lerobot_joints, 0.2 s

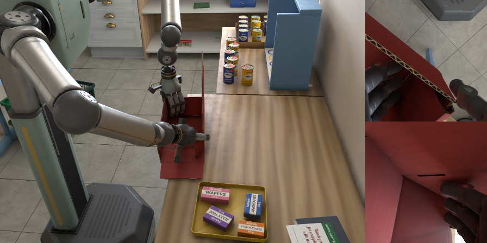R joints 75 48 -125 103 7 -2 -36, 534 -76 838, 40 72 -58, -92 35 -20, 50, tips 0 -38 145, 23 26 143, 0 30 147, -23 30 147. L joints 85 28 -111 113 -70 -13 124, 407 109 838, -1 0 -100, -64 76 1, 61, tips 0 40 145, 23 -38 147, 0 -39 147, -23 -42 147. Torso joints 776. Base. Camera 647 -1095 1642, -13 80 -58, 99 12 -5
{"right_j1.pos": 74.9, "right_j2.pos": 48.2, "right_j3.pos": -124.7, "right_j4.pos": 102.8, "right_j5.pos": 7.3, "right_j6.pos": -2.4, "right_j7.pos": -35.8, "right_grip.pos": 40, "right_thumb_x.pos": 0.0, "right_thumb_y.pos": -38.0, "right_thumb_z.pos": 145.2, "right_index_x.pos": 23.0, "right_index_y.pos": 25.5, "right_index_z.pos": 143.0, "right_middle_x.pos": 0.0, "right_middle_y.pos": 29.9, "right_middle_z.pos": 147.1, "right_ring_x.pos": -23.0, "right_ring_y.pos": 29.9, "right_ring_z.pos": 147.1, "left_j1.pos": 84.5, "left_j2.pos": 27.6, "left_j3.pos": -111.1, "left_j4.pos": 112.6, "left_j5.pos": -69.9, "left_j6.pos": -12.9, "left_j7.pos": 123.7, "left_grip.pos": 48, "left_thumb_x.pos": 0.0, "left_thumb_y.pos": 39.8, "left_thumb_z.pos": 145.1, "left_index_x.pos": 23.0, "left_index_y.pos": -38.1, "left_index_z.pos": 146.7, "left_middle_x.pos": 0.0, "left_middle_y.pos": -38.5, "left_middle_z.pos": 146.7, "left_ring_x.pos": -23.0, "left_ring_y.pos": -41.6, "left_ring_z.pos": 146.6, "t1.pos": 776.3, "forward.pos": 0.0, "left.pos": 0.0, "turn_left.pos": 0.0}

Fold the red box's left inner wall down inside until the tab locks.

{"right_j1.pos": 73.4, "right_j2.pos": 47.7, "right_j3.pos": -125.0, "right_j4.pos": 101.5, "right_j5.pos": 8.5, "right_j6.pos": -2.9, "right_j7.pos": -36.7, "right_grip.pos": 37, "right_thumb_x.pos": 0.0, "right_thumb_y.pos": -34.3, "right_thumb_z.pos": 144.8, "right_index_x.pos": 23.0, "right_index_y.pos": 29.8, "right_index_z.pos": 146.2, "right_middle_x.pos": 0.0, "right_middle_y.pos": 29.8, "right_middle_z.pos": 147.1, "right_ring_x.pos": -23.0, "right_ring_y.pos": 29.8, "right_ring_z.pos": 147.1, "left_j1.pos": 86.5, "left_j2.pos": 29.0, "left_j3.pos": -113.5, "left_j4.pos": 111.4, "left_j5.pos": -67.3, "left_j6.pos": -11.3, "left_j7.pos": 99.8, "left_grip.pos": 41, "left_thumb_x.pos": 0.0, "left_thumb_y.pos": 34.9, "left_thumb_z.pos": 145.0, "left_index_x.pos": 23.0, "left_index_y.pos": -33.1, "left_index_z.pos": 146.7, "left_middle_x.pos": 0.0, "left_middle_y.pos": -33.5, "left_middle_z.pos": 146.7, "left_ring_x.pos": -23.0, "left_ring_y.pos": -42.6, "left_ring_z.pos": 146.7, "t1.pos": 775.5, "forward.pos": -0.1, "left.pos": 0.2, "turn_left.pos": 0.0}
